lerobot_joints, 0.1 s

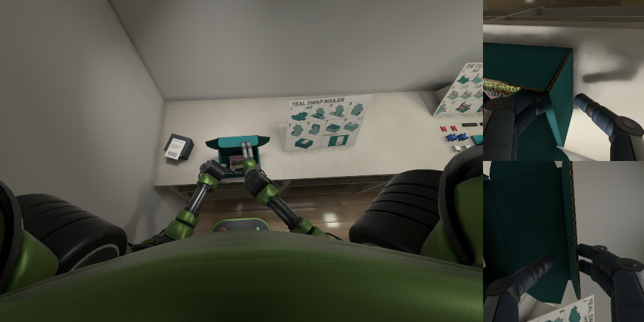R joints -38 -20 107 -24 -53 41, 478 -42 211, 98 12 -17, 17 0 99, 27, tips 0 -20 145, 12 24 146, -12 24 147. L joints -25 -10 90 -33 -70 -52, 447 95 48, 39 -30 -87, 14 96 -26, 29, tips 0 23 145, 12 -23 146, -12 -23 147. Torso joints 797. Base. Camera 89 -3 978, 39 -2 -92, -6 -100 0
{"right_j1.pos": -38.5, "right_j2.pos": -20.5, "right_j3.pos": 107.4, "right_j4.pos": -24.0, "right_j5.pos": -53.1, "right_j6.pos": 40.8, "right_grip.pos": 21, "right_thumb_x.pos": 0.0, "right_thumb_y.pos": -20.2, "right_thumb_z.pos": 145.2, "right_index_x.pos": 11.5, "right_index_y.pos": 24.1, "right_index_z.pos": 146.1, "right_middle_x.pos": -11.5, "right_middle_y.pos": 23.9, "right_middle_z.pos": 146.5, "left_j1.pos": -25.3, "left_j2.pos": -10.4, "left_j3.pos": 89.6, "left_j4.pos": -33.1, "left_j5.pos": -70.4, "left_j6.pos": -51.8, "left_grip.pos": 23, "left_thumb_x.pos": 0.0, "left_thumb_y.pos": 23.1, "left_thumb_z.pos": 145.2, "left_index_x.pos": 11.5, "left_index_y.pos": -23.1, "left_index_z.pos": 146.3, "left_middle_x.pos": -11.5, "left_middle_y.pos": -22.6, "left_middle_z.pos": 146.6, "t1.pos": 796.9, "forward.pos": 0.0, "left.pos": 0.0, "turn_left.pos": 0.0}

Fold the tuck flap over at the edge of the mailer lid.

{"right_j1.pos": -41.5, "right_j2.pos": -23.0, "right_j3.pos": 110.7, "right_j4.pos": -25.1, "right_j5.pos": -55.5, "right_j6.pos": 43.6, "right_grip.pos": 22, "right_thumb_x.pos": 0.0, "right_thumb_y.pos": -21.3, "right_thumb_z.pos": 145.5, "right_index_x.pos": 11.5, "right_index_y.pos": 22.6, "right_index_z.pos": 146.6, "right_middle_x.pos": -11.5, "right_middle_y.pos": 22.9, "right_middle_z.pos": 146.5, "left_j1.pos": -23.7, "left_j2.pos": -13.4, "left_j3.pos": 96.1, "left_j4.pos": -30.9, "left_j5.pos": -70.5, "left_j6.pos": -55.4, "left_grip.pos": 23, "left_thumb_x.pos": 0.0, "left_thumb_y.pos": 23.5, "left_thumb_z.pos": 145.3, "left_index_x.pos": 11.5, "left_index_y.pos": -23.7, "left_index_z.pos": 146.5, "left_middle_x.pos": -11.5, "left_middle_y.pos": -23.5, "left_middle_z.pos": 146.9, "t1.pos": 796.9, "forward.pos": 0.2, "left.pos": 0.0, "turn_left.pos": 0.0}
